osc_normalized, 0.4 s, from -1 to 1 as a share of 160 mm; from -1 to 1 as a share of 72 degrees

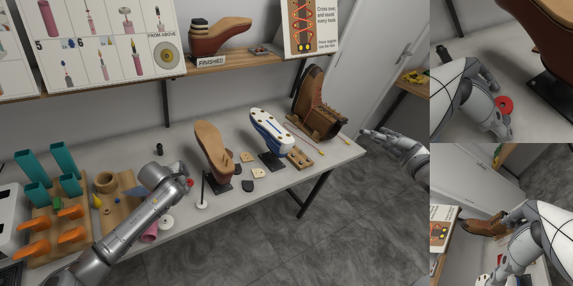R 394 -526 353, 99 4 -12, -1 -93 -37, 104, tips 9 -10 133, 25 112 135, 7 113 135, -11 113 131. L 688 -80 6, -16 -46 -87, -96 29 2, 31, tips 14 -18 123, 16 -84 124, 6 -47 80, -11 -44 72. Base. Camera 176 118 713, 64 -37 -67, -44 -89 7

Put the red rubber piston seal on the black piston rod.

[0.000, 0.000, 0.000, 0.000, 0.000, 0.000, -1.00, 0.000, 0.000, 0.000, 0.000, 0.000, 0.000, 0.000, 0.000, 0.000, 0.000, 0.000, 0.000, 0.000, 0.000, 0.000, 0.000, 0.000, 0.000, 0.54, 0.004, -0.032, -0.008, 0.008, 0.033, -0.001, 0.000, 0.000, 0.000, 0.000, 0.000, 0.000, 0.000, 0.000, 0.000]
